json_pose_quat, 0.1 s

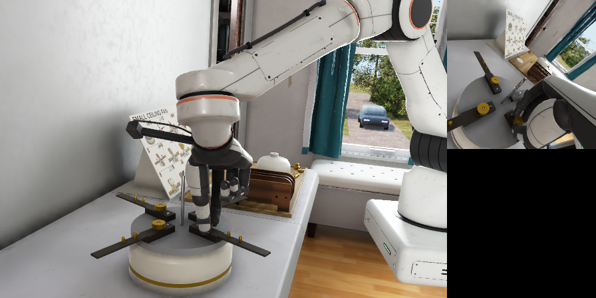R 568 226 126, -2 -8 -100, -3 -100 8, 14, tips 21 48 176, 34 84 177, 9 82 176, -14 57 91, -30 56 81. Base. Camera 479 927 432, 9 -97 -23, -99 -10 5
{"arm": {"position": [0.568, 0.226, 0.126], "rotation": [0.038, 0.999, -0.015, -0.007], "gripper": 0.014, "thumb": [0.021, 0.048, 0.176], "index": [0.034, 0.084, 0.177], "middle": [0.009, 0.082, 0.176], "ring": [-0.014, 0.057, 0.091], "little": [-0.030, 0.056, 0.081]}, "base": [0.000, 0.000, 0.000]}

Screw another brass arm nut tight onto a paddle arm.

{"arm": {"position": [0.569, 0.225, 0.126], "rotation": [0.038, 0.996, -0.078, -0.010], "gripper": 0.000, "thumb": [0.025, 0.084, 0.160], "index": [0.031, 0.066, 0.171], "middle": [0.008, 0.067, 0.169], "ring": [-0.014, 0.057, 0.087], "little": [-0.029, 0.057, 0.078]}}
